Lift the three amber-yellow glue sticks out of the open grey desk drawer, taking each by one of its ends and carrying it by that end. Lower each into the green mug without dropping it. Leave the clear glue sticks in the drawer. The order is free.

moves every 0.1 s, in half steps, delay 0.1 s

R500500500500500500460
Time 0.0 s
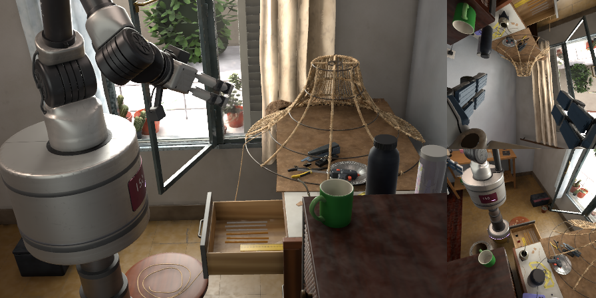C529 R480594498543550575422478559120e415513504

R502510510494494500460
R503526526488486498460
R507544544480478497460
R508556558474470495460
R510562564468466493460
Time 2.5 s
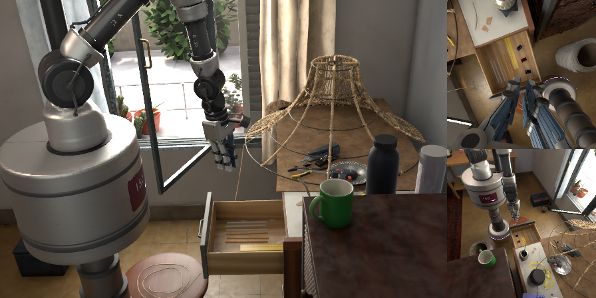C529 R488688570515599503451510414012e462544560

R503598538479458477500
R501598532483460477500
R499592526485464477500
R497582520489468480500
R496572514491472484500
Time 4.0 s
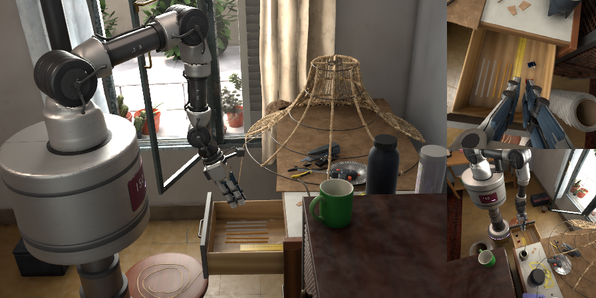C529 R496730583539592494491497400012e467589584

R563586536498502500500
R563586534
R563582532502500500500
R557576530504500498500
R549568526506498498500
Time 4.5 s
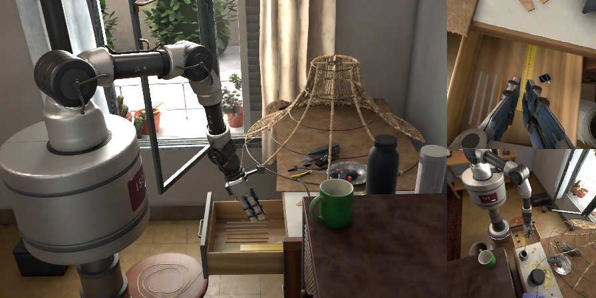C529 R511752592538592493490497401012e467614581

R535558519506498498500
R524548513
R512530508
R504512504502500500500
hold
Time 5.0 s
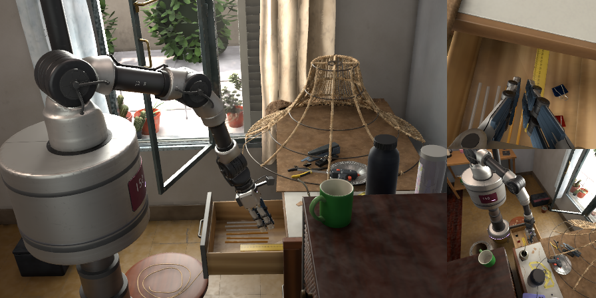C529 R516762595539592496491499400012e465627578

hold
hold
R502520502
R504540502
R502546502
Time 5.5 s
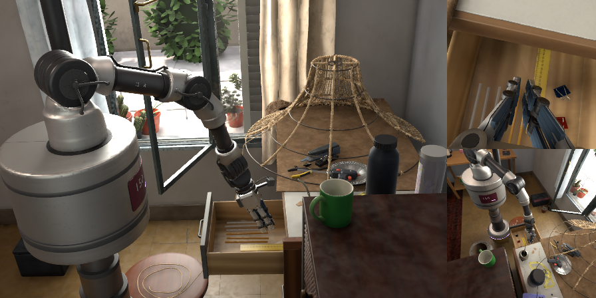C529 R516765595538592496490500400012e464632577

R502536502
R502526502
R500520500
hold
R500506500
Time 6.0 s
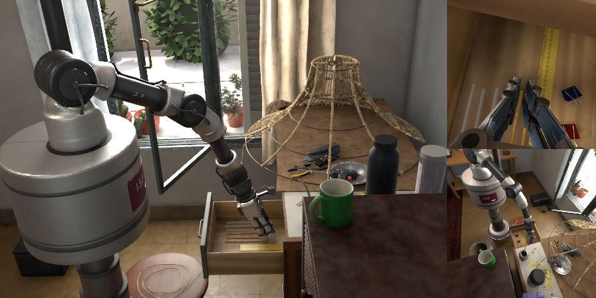C529 R517771595539592496490500400012e460640574

hold
hold
hold
R500502500500500498494
R500502500500500498494
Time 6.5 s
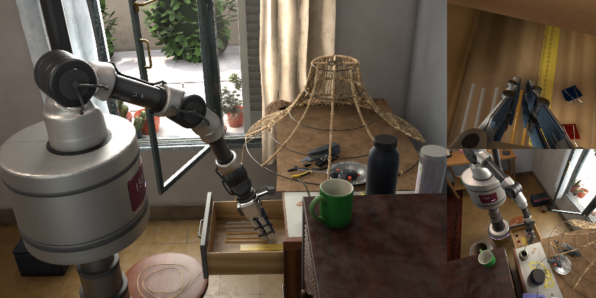C529 R517771595539592496491500400012e460640574

R500502500500500500494
R502502500500500500493
hold
hold
hold
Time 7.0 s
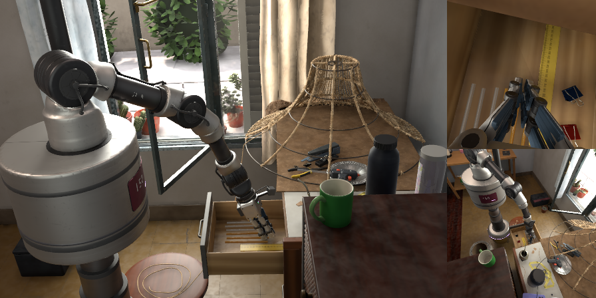C529 R517772595539592496491500400006e460640574

hold
R500490498
R500468496498502500500
R496440494496502502500
R488422486494502502500
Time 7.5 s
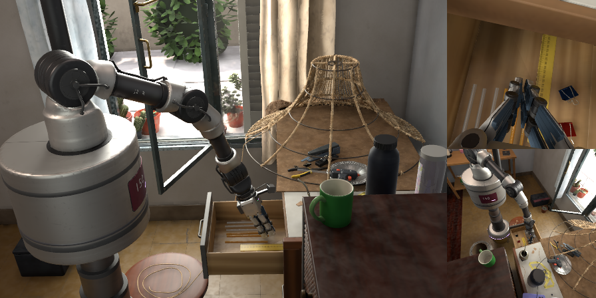C529 R517766595539592495490499401006e463633577

R483408477494502502500
R481398471494502504500
R485390469494500504500
R489390468
R497390470
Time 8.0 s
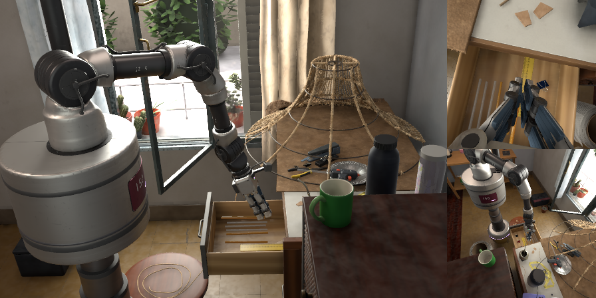C529 R513740589537592492490495401006e470602580

R505392470502500500500
R513390470504500500500
R519392469506498500500
R527394469508498498500
R531396469510498498500
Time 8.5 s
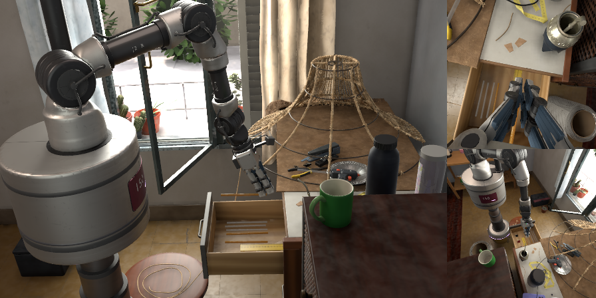C529 R517713582538592496491499400006e472575572

R535396465510498498500
R535398463510496498500
R537402459508496496500
R537404457508496496500
R540404453508498498500
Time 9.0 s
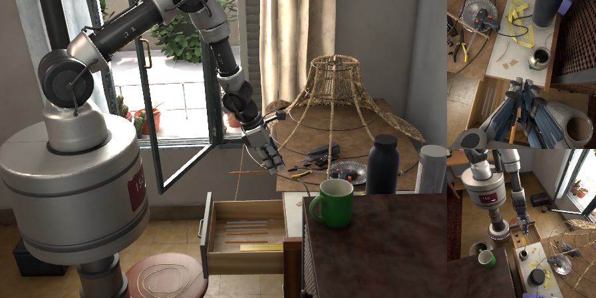C529 R526687572540591505495508400006e470553557

R538408447508498498500
R540412443506496498500
R540418439504496498500
R540420431
R538426425498500500500
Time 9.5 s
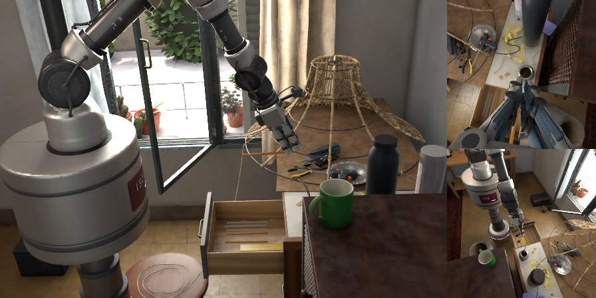C529 R536665558541590511497514401006e464539541

R539430419494500500500
R539438415492502500500
R539442413492502500500
R539446411490504502500
R537448411490504502500
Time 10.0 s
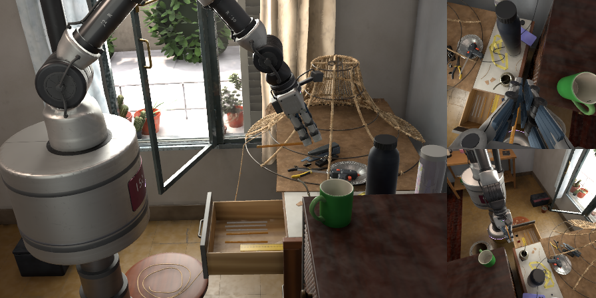C529 R546648536541591506496508400006e460533530

R533456417490504500500
R526464427490502500500
R522470437492502500500
R517478457494502500500
R509490478
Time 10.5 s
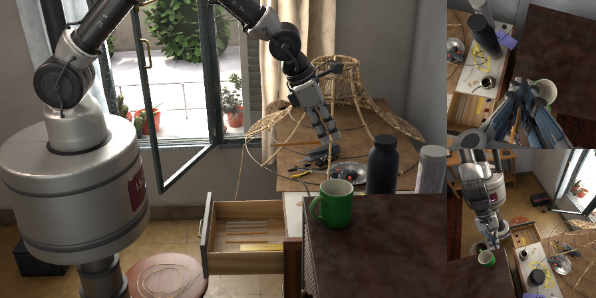C529 R553639519540591498494501400006e460533524

hold
hold
hold
R510490490498502490500
R523480483499504478500
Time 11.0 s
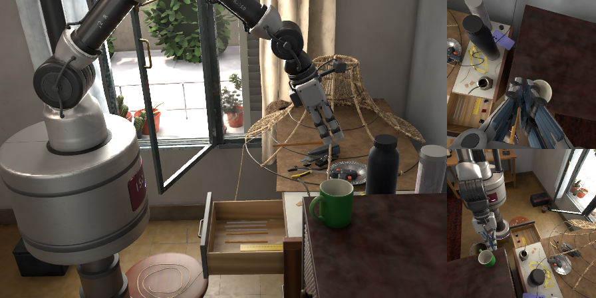C529 R554639518543590497493500400006e460533524

R529474475497504468500
R531472471497504464500
R529472471497504462500
R527472471495504460500
R523472471495504460500
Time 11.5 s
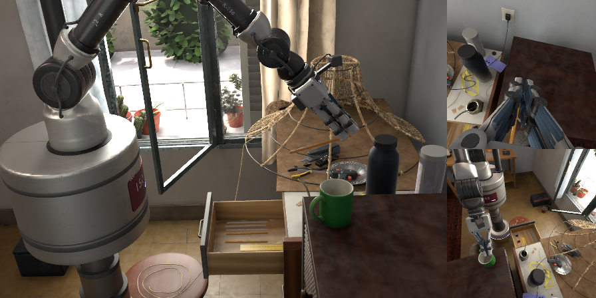C529 R561632511568573493490500401006e456530522

R521474473495504460500
R519478473495504460500
R515484474495504460500
R513488476493504460500
R509494476493504460500
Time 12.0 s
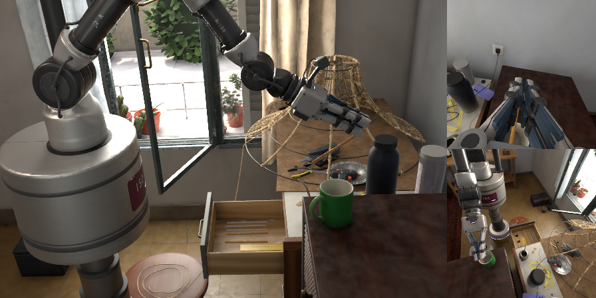C529 R566627504589545488487500401006e459533519

R505504478493504460500
R501518480493504460500
R491546484493504464500
R480572487495504468500
R476586493497502478500
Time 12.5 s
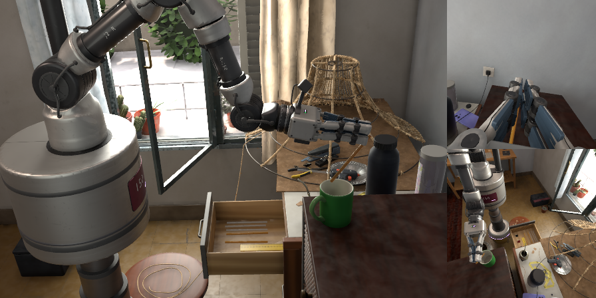C529 R564634500598514483483500401006e472549515

R478584497498500488500
R482574499
R484562499500502498500
R488548500
R492536502
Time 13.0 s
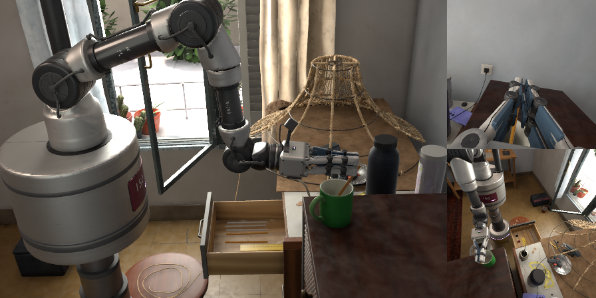C529 R560652499598507482482500402006e480566513

R496520500
hold
hold
hold
R500500502500500500510
R500500500500500500505
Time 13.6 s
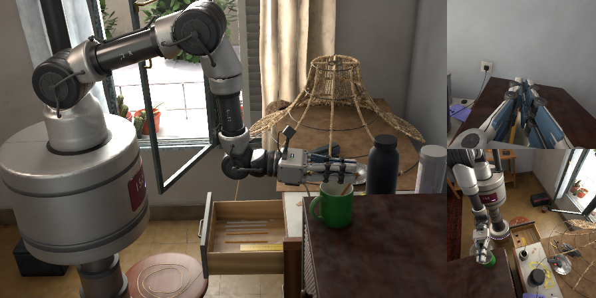C529 R559654499598508482482500402006e481569513

hold
hold
hold
hold
R487486524500498506500
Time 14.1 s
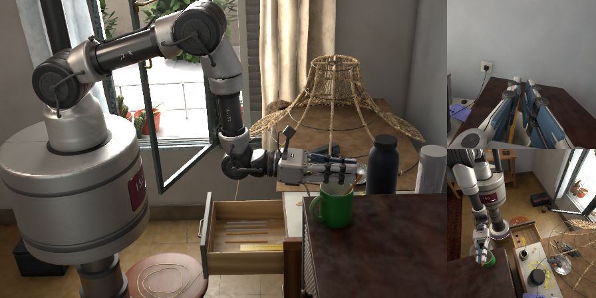C529 R559654499598508482482500402011e481569513

R474474549502498514500
R469472581503498520500
R473486601503498522500
R476502611501498524500
R476510615501496524500
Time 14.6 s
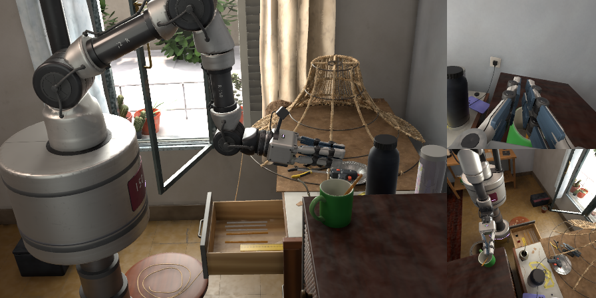C529 R553650516596522484484499401011e476554529

R472516613501496522500
R468524613503496522500
R466536611503498524500
R464544607501498524500
R465552601501496524500
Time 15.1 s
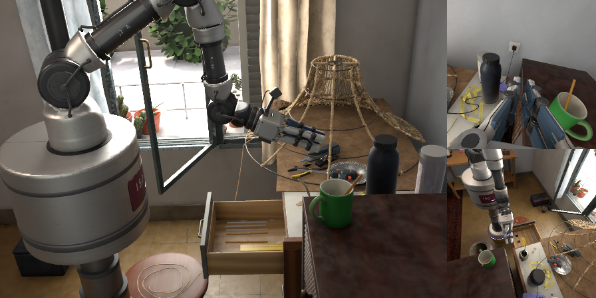C529 R545656545590541487487498401011e470550550

R465562595501496524500
R465570587501498524500
R465580581501498524500
R464588575501498522500
R462592565499500522500
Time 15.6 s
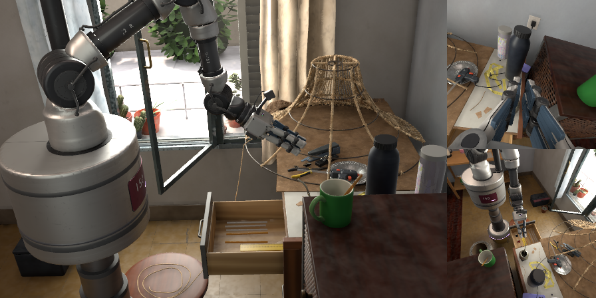C529 R536674567580559489489496401011e467558567

R460594559499500522500
R458598557499500522500
R456600551501500520500
R456602547501500520500
R459604541501500520500
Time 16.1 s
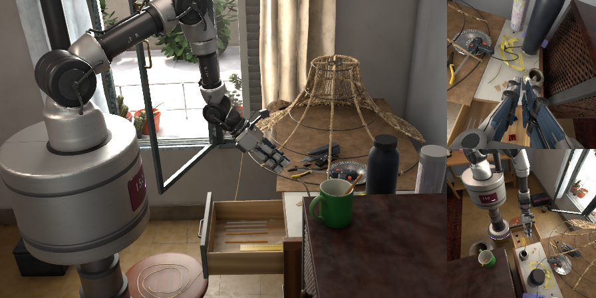C529 R525699582568572488489493401011e467574579

R461604539499498520500
R465606537499498520500
R469608537501498520500
R477610535503498520500
R485610536505498518500
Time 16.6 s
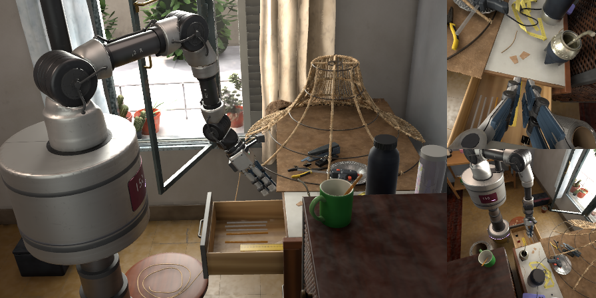C529 R516726591554583488491491401011e465596586

R493608538507496516500
R499604538510494514500
R505592532512494510500
R507582526510496508500
R507566518508496504500
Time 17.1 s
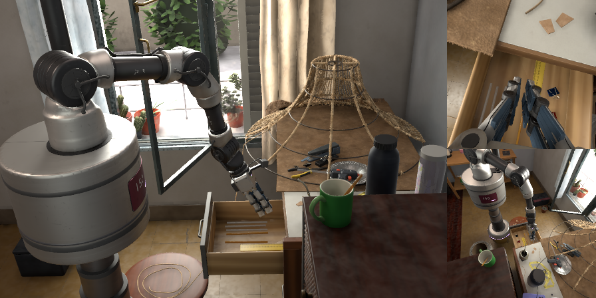C529 R515752600544590495495497400011e463620583

R506552514506496502500
R504530506
R504510502
hold
hold
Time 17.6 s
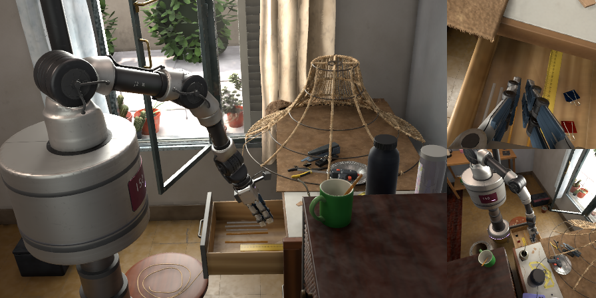C529 R516761602542591499497500400011e462629581

R500522498500502500500
R502540496
R500546496500502500500
R502534500
R500526500
